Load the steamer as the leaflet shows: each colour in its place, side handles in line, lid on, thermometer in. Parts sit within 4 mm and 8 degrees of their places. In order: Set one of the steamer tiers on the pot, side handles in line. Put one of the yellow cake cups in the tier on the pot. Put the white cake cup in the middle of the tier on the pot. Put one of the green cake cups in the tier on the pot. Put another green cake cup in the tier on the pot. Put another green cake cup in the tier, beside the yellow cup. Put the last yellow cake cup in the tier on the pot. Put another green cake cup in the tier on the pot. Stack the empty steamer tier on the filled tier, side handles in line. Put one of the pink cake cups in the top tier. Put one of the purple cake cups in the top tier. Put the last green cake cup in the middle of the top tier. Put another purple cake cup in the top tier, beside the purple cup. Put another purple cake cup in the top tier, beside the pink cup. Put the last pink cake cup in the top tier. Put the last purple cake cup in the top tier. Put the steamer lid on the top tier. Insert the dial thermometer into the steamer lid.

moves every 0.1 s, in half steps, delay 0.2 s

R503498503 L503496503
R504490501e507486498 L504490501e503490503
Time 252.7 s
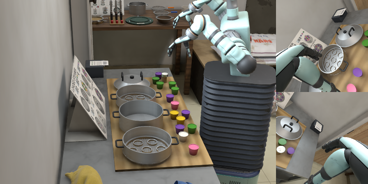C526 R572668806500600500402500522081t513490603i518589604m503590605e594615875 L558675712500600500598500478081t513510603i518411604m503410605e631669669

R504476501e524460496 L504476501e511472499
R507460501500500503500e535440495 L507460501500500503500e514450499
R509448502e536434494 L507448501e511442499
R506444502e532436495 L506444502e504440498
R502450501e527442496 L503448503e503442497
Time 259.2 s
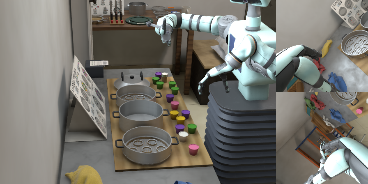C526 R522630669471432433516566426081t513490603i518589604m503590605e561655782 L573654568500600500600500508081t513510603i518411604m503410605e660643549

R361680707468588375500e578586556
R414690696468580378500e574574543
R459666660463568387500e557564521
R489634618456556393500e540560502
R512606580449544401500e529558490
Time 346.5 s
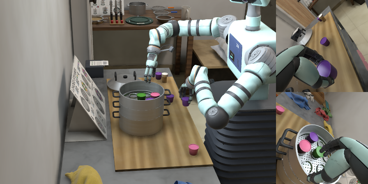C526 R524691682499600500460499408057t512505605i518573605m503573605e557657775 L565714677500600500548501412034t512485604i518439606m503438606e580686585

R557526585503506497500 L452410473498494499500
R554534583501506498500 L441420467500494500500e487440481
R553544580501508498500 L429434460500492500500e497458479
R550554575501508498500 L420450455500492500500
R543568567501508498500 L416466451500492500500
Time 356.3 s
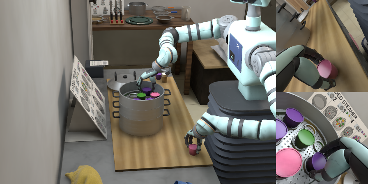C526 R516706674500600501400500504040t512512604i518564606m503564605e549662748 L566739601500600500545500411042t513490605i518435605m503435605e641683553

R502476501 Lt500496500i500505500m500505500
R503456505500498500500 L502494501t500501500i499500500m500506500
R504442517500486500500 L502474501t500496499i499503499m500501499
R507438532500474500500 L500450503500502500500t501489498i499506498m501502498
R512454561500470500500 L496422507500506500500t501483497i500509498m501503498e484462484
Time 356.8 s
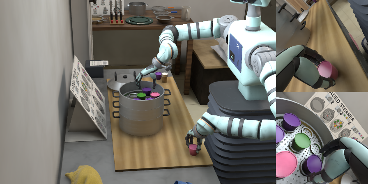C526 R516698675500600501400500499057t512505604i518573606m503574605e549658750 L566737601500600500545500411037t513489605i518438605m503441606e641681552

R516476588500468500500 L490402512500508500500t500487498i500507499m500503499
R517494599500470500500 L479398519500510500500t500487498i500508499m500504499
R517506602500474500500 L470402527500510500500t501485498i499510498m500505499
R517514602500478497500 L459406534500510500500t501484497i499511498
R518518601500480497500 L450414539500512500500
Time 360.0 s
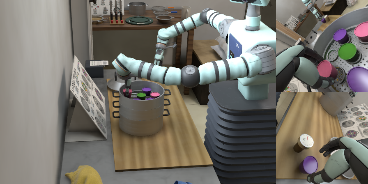C526 R538730797500600500458500409057t512504604i518573606m503574605e610652814 L494700658500600500495500400034t513486604i517439605m503440605e559661614

R504496495
hold
hold
R504518498 L504508501
R506538499503500500500 L504522501
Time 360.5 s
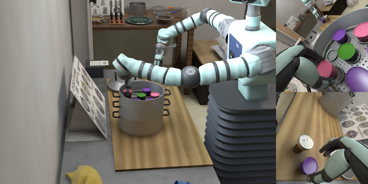C526 R538729796500600500458500409057t512504604i518573606m503574605e610652814 L494700658500600500495500400034t513486604i517439605m503440605e559661613

R504538501 L504526501
R503526500 L504522501
R503512497 L504510498
hold
hold
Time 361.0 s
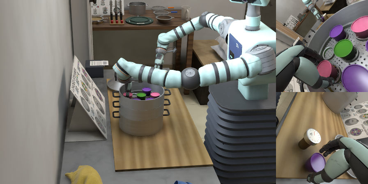C526 R538738797500600501458501409057t512504604i518573606m503574605e609658814 L494706659500600500495500400034t513486604i517439605m503440605e559663614

L504498498
Rt501503500i499498500m500497500 Lt501488498i500508498m500504499
R503498500499500502500t501505500i499496500m500495500 L504496498500498500500t500496500i500503500m500501500
R503500500497502500500t500505500 L504496498500496500500t500501500i500499500m500499500
Rt500505500i500496500m500495500 Lt500501500i500499500m500499500
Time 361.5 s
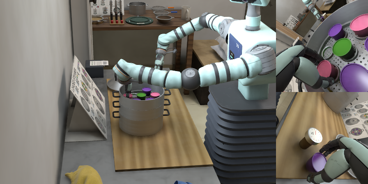C526 R538738796500600501458501409055t513506604i518572606m503573605e609659814 L494707658500600500495500400034t513486604i518439605m503440605e559664614

R501496498500500500500t500505500i500496500m500495500 Lt500502500i500498500m500498500
Ri500496500m500495500 Lt500502500i500498500m500497500
Rt500504500i500495500m500495500 Lt500505500i500493500m500493500
Rt500504500i500495500m500495500 Lt500508500i500490500m500489500
Rt500504500i500494500m500495500 L504492498t500506500
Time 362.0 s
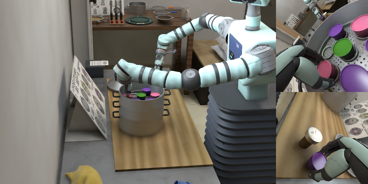C526 R538739797500600500457500410041t513512605i517566606m503565605e609659814 L494707658500600500497500400040t512489604i518436606m503436605e560664613

Rt500499500i500499500m500499500 L505474497500498500500
R504492498t500506499i500496499m501499499 L509456492500492500500m501498500
R504474498t501513498i500492498m501497499 L525444469502482501500
R502452494t501518497i500489498m500495499 L546444444502474501500
R498430480500506500500m500495499 L560454427500474500500
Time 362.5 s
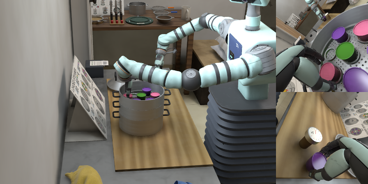C526 R538738797500600500457500410037t513514604i518563605m503562605e610658814 L495700657500600500501500400056t512496605i518427606m503426605e561664604

R492416462500512500500t501517497i499488498m500494499 L567466418501476498500t500499500
R486422442500514500500m500493498 L569476417503478497500
R480432427500514500500 L567480418501482498500
R478442417499512502500t501517496 L567484418500482497500
R476446413499510502500 L567486415501482496500
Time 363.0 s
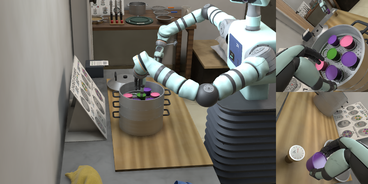C526 R536719787500600501449500414034t513515605i517562606m503561605e610643814 L511690637499600500524500403056t512495604i518427606m504426605e576666575

R477450411498508499500 L568488414500484497500
R476452410498508499500 L570488415501482498500
R475456407499508502500 L570490415501482498500
R477458408499508502500 L570492415500482497500
R477460408499508502500 L567494415500478497500
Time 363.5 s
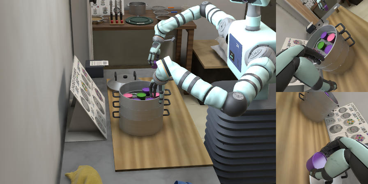C526 R528706763500600500442500419034t513515604i517562606m503561605e602644812 L529687614499600500541501409056t512495604i518427606m504426605e600662555

R475460407499508502500 L563496420501474498500
R475462407500508500500 L552496437501474498500
R474466406500508500500 L537496455500474497500
R473468407497508500500 L519498477498484499500
R474468406497508500500
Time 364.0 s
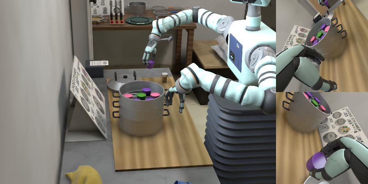C526 R520696737500600501436501423034t513515604i517562606m503561605e585651805 L544686594499600501560501420056t512495604i518427606m504426605e625650546

R474472406499508502500
R474474406499508502500
R475474404499508502500
R476476403499510502500
R475482404499510502500
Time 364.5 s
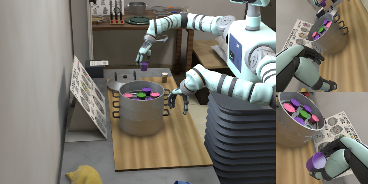C526 R512689711500600500430500428034t513515604i517562606m503561605e565653788 L545686592500600500564500423056t512495604i518427606m504426605e626649546

R474488406499510502500
R472496405499512502500
R474508406499514502500
R479532418499514502500
R484552438499516502500
